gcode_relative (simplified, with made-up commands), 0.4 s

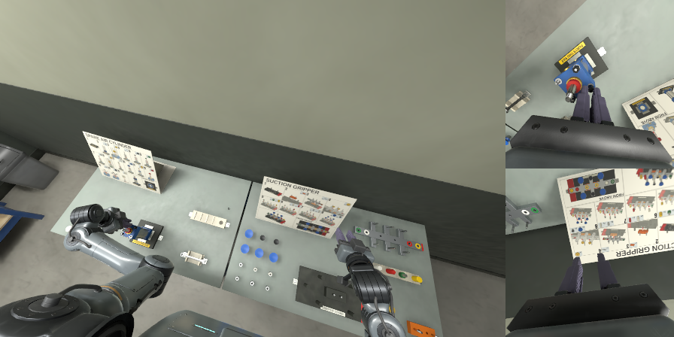R 363 -300 314, 71 0 -71, 0 100 -1, 30. L 178 611 172, 0 0 -100, 72 69 0, 9. Base. Head 15 64. Camera 220 16 991, 42 11 -90, 26 -97 0

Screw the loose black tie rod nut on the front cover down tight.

T2 G91 G1 X0.2 Y0.5 Z0.0 A0.2 B-0.1 C-0.3 S23.9
